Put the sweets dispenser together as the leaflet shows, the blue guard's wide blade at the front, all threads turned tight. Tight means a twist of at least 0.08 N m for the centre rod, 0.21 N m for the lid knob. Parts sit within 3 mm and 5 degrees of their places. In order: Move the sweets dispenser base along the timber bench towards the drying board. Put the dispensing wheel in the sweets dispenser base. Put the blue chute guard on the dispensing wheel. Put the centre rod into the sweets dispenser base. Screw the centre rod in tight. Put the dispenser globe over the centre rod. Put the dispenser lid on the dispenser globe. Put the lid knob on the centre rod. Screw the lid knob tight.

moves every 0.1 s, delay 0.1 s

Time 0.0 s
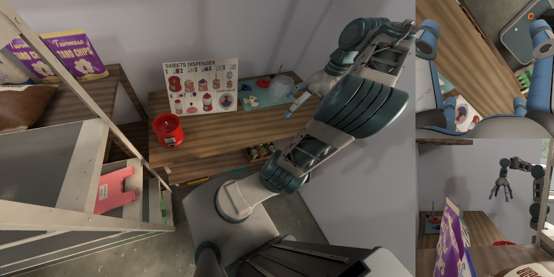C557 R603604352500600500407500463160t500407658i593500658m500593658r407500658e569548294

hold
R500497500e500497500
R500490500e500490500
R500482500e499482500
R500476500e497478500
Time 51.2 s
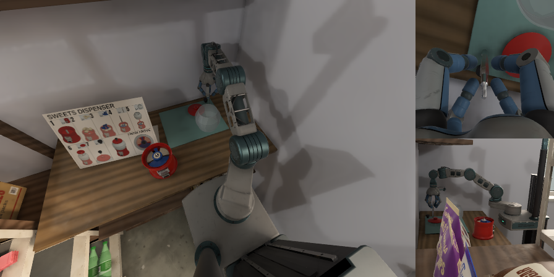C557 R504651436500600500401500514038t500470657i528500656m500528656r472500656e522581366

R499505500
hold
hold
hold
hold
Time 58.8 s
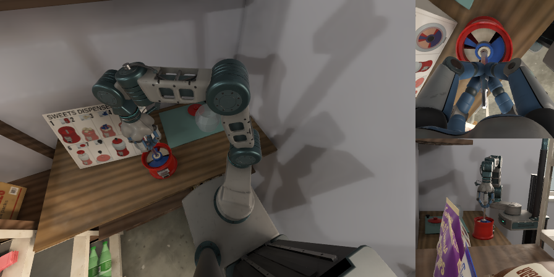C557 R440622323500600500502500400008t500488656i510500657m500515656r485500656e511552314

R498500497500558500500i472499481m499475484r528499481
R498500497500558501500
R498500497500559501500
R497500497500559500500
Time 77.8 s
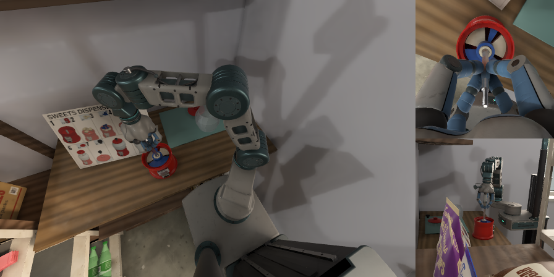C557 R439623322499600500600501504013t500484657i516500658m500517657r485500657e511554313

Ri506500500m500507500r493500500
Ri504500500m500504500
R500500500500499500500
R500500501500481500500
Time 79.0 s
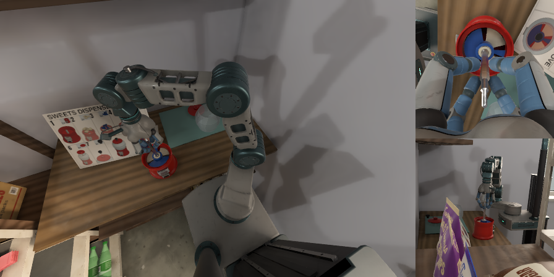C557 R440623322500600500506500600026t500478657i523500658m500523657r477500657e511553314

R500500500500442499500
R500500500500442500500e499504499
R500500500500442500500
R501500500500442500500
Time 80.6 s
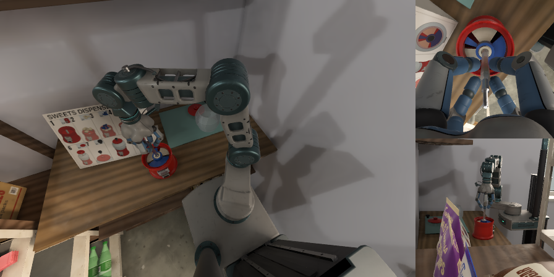C557 R440623322500600500523500403026t500478657i523500658m500523657r477500657e511551314

R500500500500484500500
hold
hold
Rt500503500i496500499m500497500r502500500
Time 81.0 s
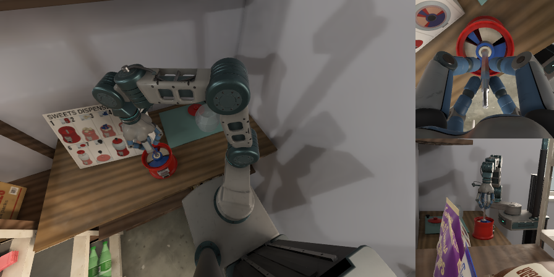C557 R440623322500600500546500411026t500478657i523500658m500523657r477500657e511551314

Rt500504500i495500499m500495500r504500500
Rt500504500i495500500
Rt500504500i496500500m500495500r504500500
Rt500504500i496500500m500495500r504500500
Rt500504500i495500500m500495500r504500500
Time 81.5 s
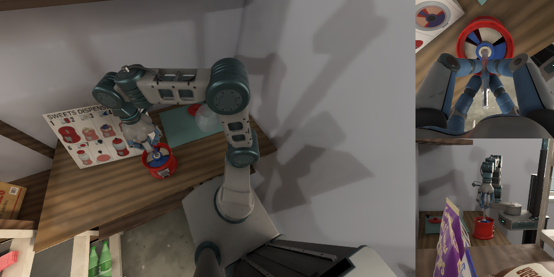C557 R440623322500600500545500411016t500482657i517500657m500518657r481500657e511551314

Rt500504500m500499500r504500500
Rt500501500i501500500m500501499r504500500
R500500500t500502499i496500498m500495498r503500499
Rt500509494i484500491m500482491r514500492
Rt500514492i477500487m500476487r520500488
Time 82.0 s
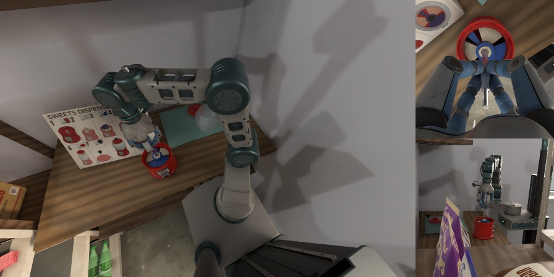C557 R440623322500600500545500411012t500485658i516500658m500516657r485500658e511551314

Rm500479488
hold
Ri480500488
R500499500500501500500t500512494
R500499500500519500500e500504499
R500499500500542500500
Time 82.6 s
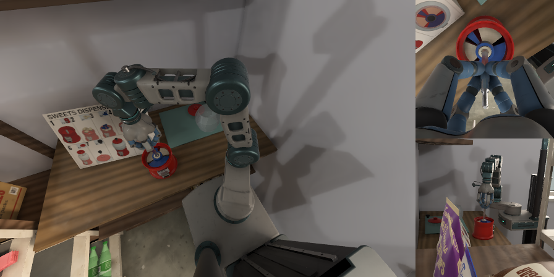C557 R440623322500600500545500411008t500487656i514500657m500514657r486500657e511551314

R500499500500555500500t500513493i478500487m500478487r520500488
R500500500500557500500t500515492i476500485m500475485r523500486
R500499500500558500500t500516490i473500482m500473482r525500483
R500499500500558500500t500517489i472500481m500472481r526500482
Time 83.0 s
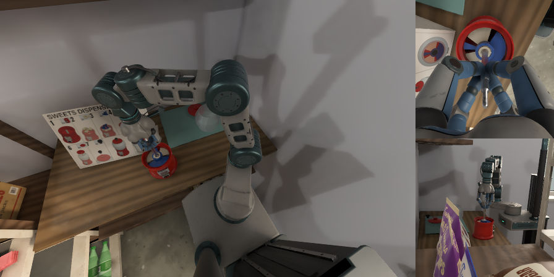C557 R440623322500600500475500403008t500487656i514500657m500514657r486500657e511552314

R500499500500558500500
R500499500500558500500t500517490
R500499500500558500500e500504499
R500499500500558500500
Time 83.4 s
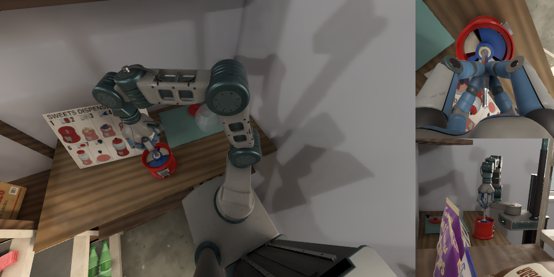C557 R440623322500600500410500456007t500487656i513500657m500514657r487500656e511552314

R500499500500558500500
R499499500500558500500
R500499500500558500500
R500499500500558500500
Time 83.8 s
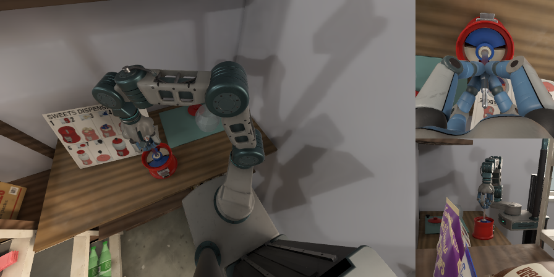C557 R440624322501600500408501539007t500487656i513500657m500514657r487500656e511553314

R500499500500558500500
R500499500500558500500
R500499500500558500500e500504499
R500499500500557500500
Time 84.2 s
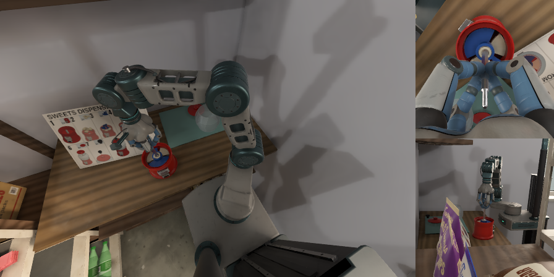C557 R440624322500600500469500595007t500487656i513500657m500514657r487500656e511552314

R500499500500557500500
R500499501500558500500
R500499500500558500500
R500499500500558500500
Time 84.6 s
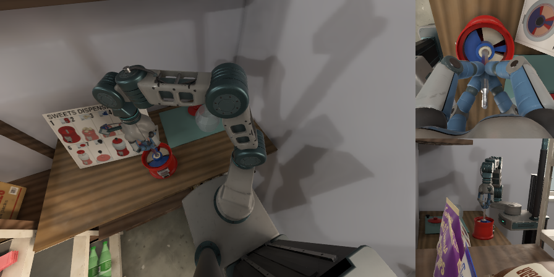C557 R440624322500600500551500586007t500487656i513500657m500514657r487500656e511553314

R500499500500558500500
R500499500500557500500
R500499500500539500500e501502499
R500499500500516500500
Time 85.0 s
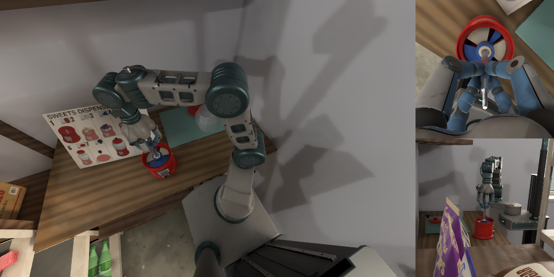C557 R440624322500600500598500517007t500487656i513500657m500514657r487500656e511553314

Rm501472482r527500482
Rt500513493i477500486m501478487r521500487
Rt500511494i480500488m501480489r519500488
Rm501480489
Rm501480488
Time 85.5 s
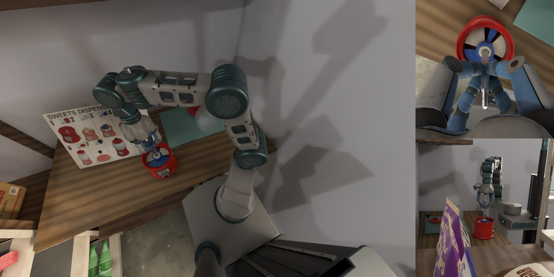C557 R440624322500600500600500504008t500487656i513500657m500514657r486500656e511554314

R501499500m501480488
Rm501480488
Rm501480488
Rm501480488
Rm501480488
Rt500507497i487500494m501488494r512500494
Rt500501499i498500499m500498499r502500499
Rt500498500i502500500m500502500r498500500
Rt500497500i504500500m500504500r496500500
Rt500494500i506500500m500507500r494500500
Rt500493500i506500500r494500500
Rt500495500
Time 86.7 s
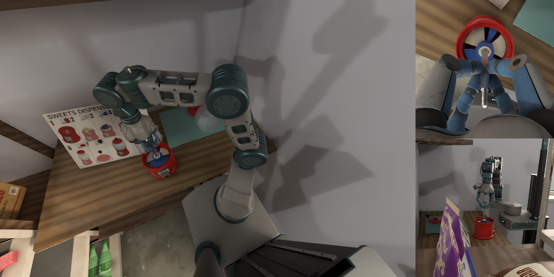C557 R440623322500600500600500504017t500482657i518500657m500518657r482500657e511554314

Rt500498501
R500500500500491500500
R500500500500469500500
R500500500500451500500
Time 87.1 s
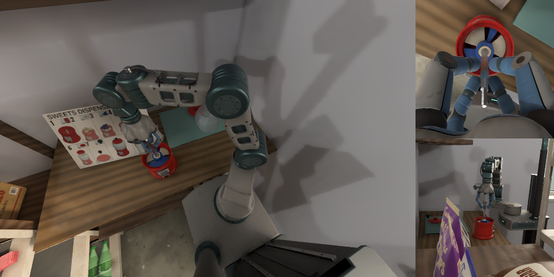C557 R440623322500600500600500509025t500478658i522500657m500522658r478500657e511554314

R500500500500444500500
R500500500500442501500
R500500500500442500500
R501499500500442500500
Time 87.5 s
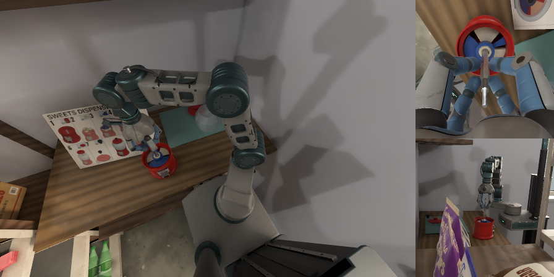C557 R440624322500600500565500576025t500478658i522500657m500522658r478500657e512553314

R500500500500442500500e500502499
R500500500500442500500
R501500500500442500500
R500500500500442500500
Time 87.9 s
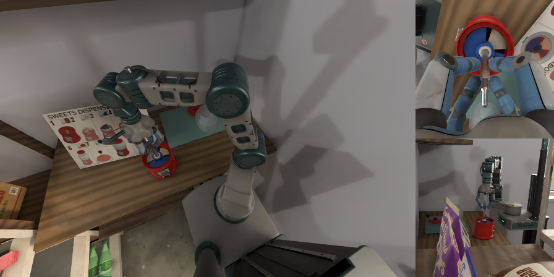C557 R440624322500600500484500599025t500478658i522500657m500522658r478500657e511553314

R500500500500442500500
R500499500500442500500
R500500500500442500500
R499500500500443500500
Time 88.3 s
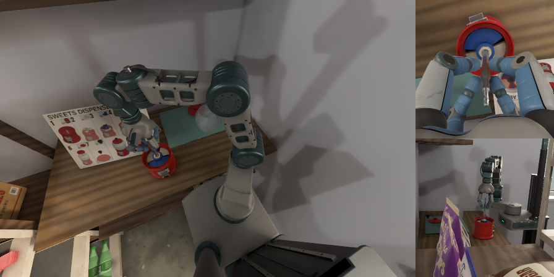C557 R440623322500600500415500552025t500478658i522500657m500522658r478500657e511552314

R500500500500443500500
R500500499500442500500
R500500500500442500500e500503499
R500500500501442500500
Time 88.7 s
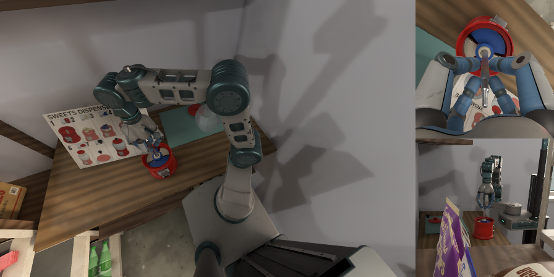C557 R440624322500600499405500470025t500478658i522500657m500522658r478500657e511552314

R501500500501443500500
R500500500500442500500
R499500500500442500500
R500500500500442500500
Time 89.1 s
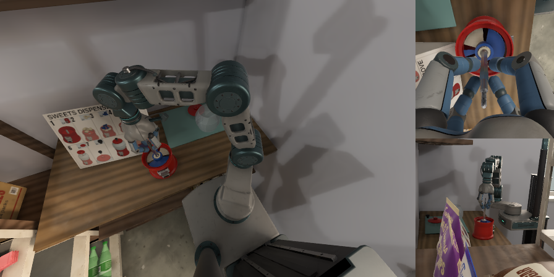C557 R440624322500600500460500408025t500478658i522500657m500522658r478500657e511552314

R500500500500443500500
R500500500500451500500
R500500500500473500500
hold
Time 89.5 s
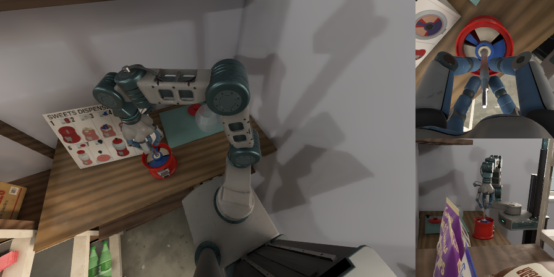C557 R440624322500600500539500408025t500478658i522500657m500522658r478500657e511551314

hold
hold
hold
Rt500505500i495500500m500495500r504500501
hold
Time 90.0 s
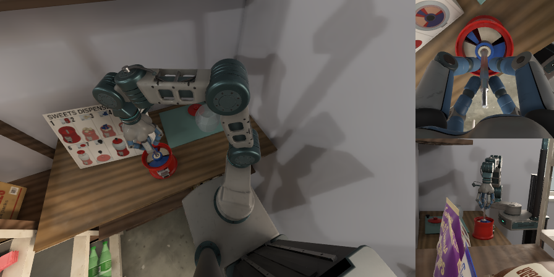C557 R440624322500600500545500411025t500478658i522500657m500522658r478500657e511551314

Rt500506500i495500500m500495500r504500500
Rt500506500i495500500m500495500r506500500
Rt500506500i495500500m500495500r506500500
Rt500501500i495500500m500495500r505500500
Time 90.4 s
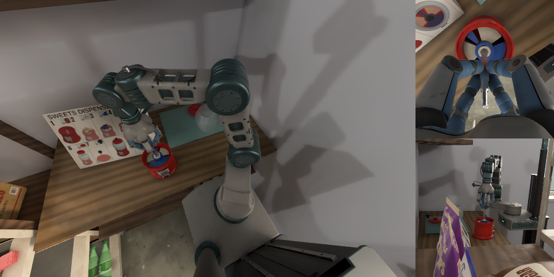C557 R440624322500600500545500411012t500485658i516500658m500516658r484500658e511551314

Rt500503498i497500498m500497498r503500498
Rt500511494i486500492m500486492r515500492
Rt500518490i476500485m500476485r525500485
Rt500521487i471500480m500472481r529500480
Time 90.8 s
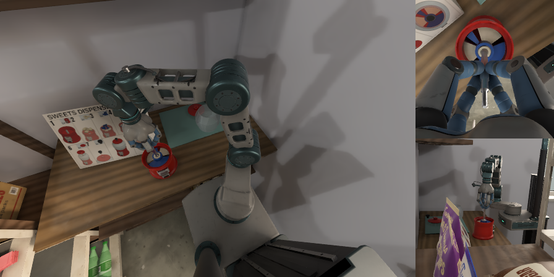C557 R440624322500600500545500411007t500487657i514500657m500513657r486500657e511551314

Rt500520488i472500481
hold
R501499500500508500500r528500481
R501499500500530500500
R501499500500550500500
R501499500500558500500e500504499
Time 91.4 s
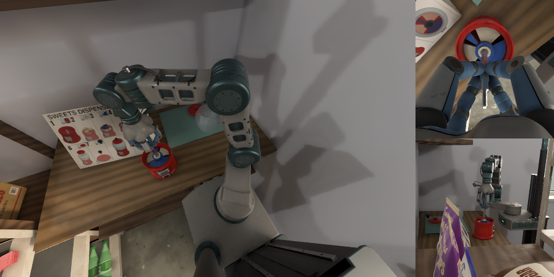C557 R440624322500600500527500404007t500487657i514500657m500513657r486500657e511551314

R501499499500558500500
R501499499500558500500
R500499500500558500500
R500499500500559500500
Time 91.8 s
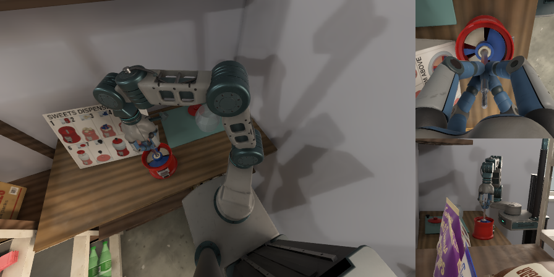C557 R440624322500600500445500416007t500487657i513500657m500513657r486500657e512552314

R501499500500559500500
R501499500500558500500
R501499500500558500500
R501499500499558500500
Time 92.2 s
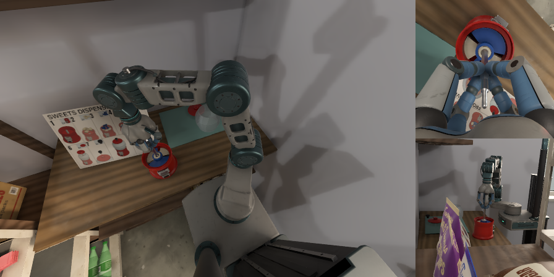C557 R440624322500600500401500488007t500487657i513500657m500513657r486500657e512552314

R501499500499558500500e500504500
R501499500500559500500
R501499500500559500500
R501499500500558500500
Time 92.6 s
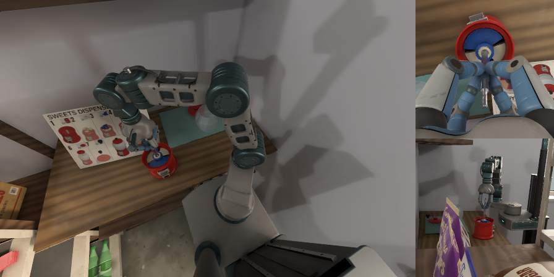C557 R440624322500600500426500568007t500487657i514500657m500513657r486500657e511553314

R501499500500558500500
R501499500500558500500
R501499500500553500500
R501499500500540500500
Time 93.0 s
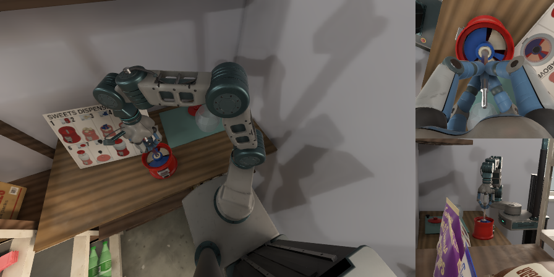C557 R440624322500600500503500600007t500487657i514500657m500513657r486500657e511553314

R501499500500529500500
R501499500500524500500
R501499500500523501500e502503499
R501499500500523501500
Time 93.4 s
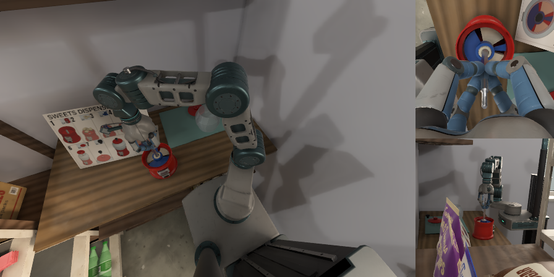C557 R440624322500600500551500586007t500487657i514500657m500513657r486500657e511553314

R501499499500522500500
R501499500500519499500
R501499500500516500500
R501499500500514500500
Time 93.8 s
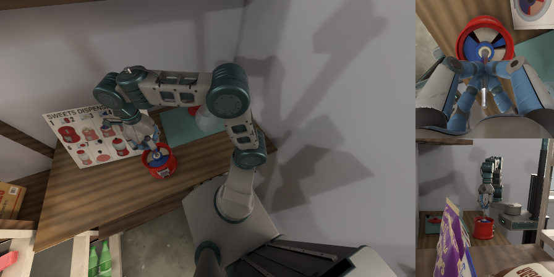C557 R440624322500600500575500566007t500487657i514500657m500513657r486500657e512553313

R501499500500512500500
R501499500500509500500
R501499500500506500500
R501499500500505500500
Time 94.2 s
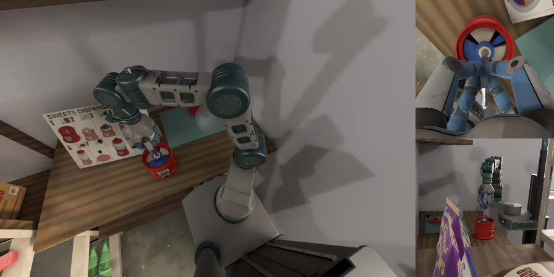C557 R440624322500600500585500552007t500487657i514500657m500513657r486500657e512553314

R501499499500505500500
R501499499500505500500
R500500500500500500500
hold
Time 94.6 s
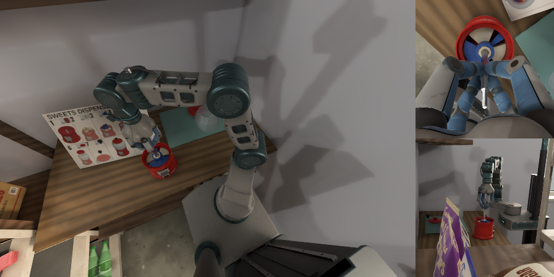C557 R440624322500600500589500546006t500487657i514500657m500513657r486500657e512553313

R501500500500499500500t500519489i472499481r529499480
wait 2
Rt500516491i475499484m500477485r525499484
Rt500507497i489500495m500490495r511500495
Rt500499500i501500500m500501500r499500500
Rt500497500i503500500m500503500r497500500
R500500500t500496499i504500499m500504499r496500499
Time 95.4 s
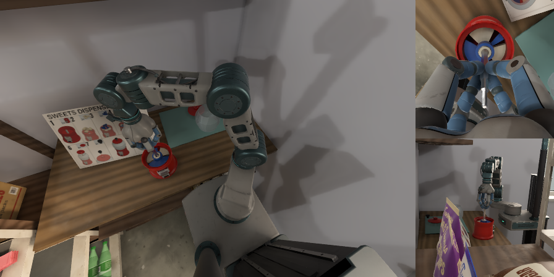C557 R440624322499600500588500548009t500486658i515500658m500514657r485500658e512553314

Rt500486499i514500499m500515499r486500499
Rt500479499i525500499m500525500r475500500
Rt500470500i533500500m500533501r467500500
Rt500468501i537500500m500537501r463500500
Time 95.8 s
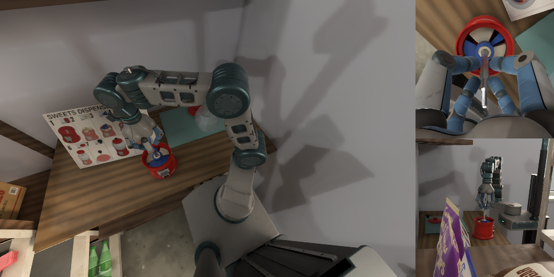C557 R440624322500600500588500548037t500472657i529500657m500528657r472500657e512553314

Rt500462500i538500500m500539500r462500500
Rt500461500i537500500m500539500r461500500
Rt500470500i531500499m500532499r469500499
Ri520500499m500520499r480500499
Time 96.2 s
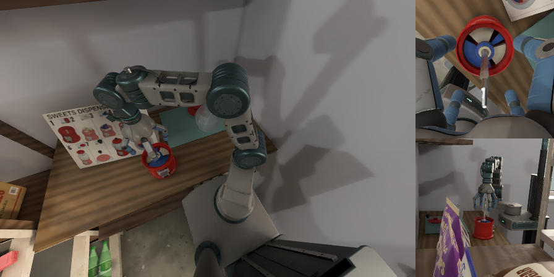C557 R440624322500600500588500548129t500425658i574500658m500574659r426500659e512553314

Rt500492499
Ri503500500
hold
hold
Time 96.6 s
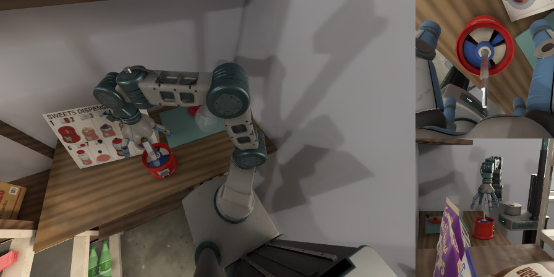C557 R440624322500600500588500548160t500407657i594500657m500594657r406500658e512553314

R500494500
R500487500
R500474500
R500461500
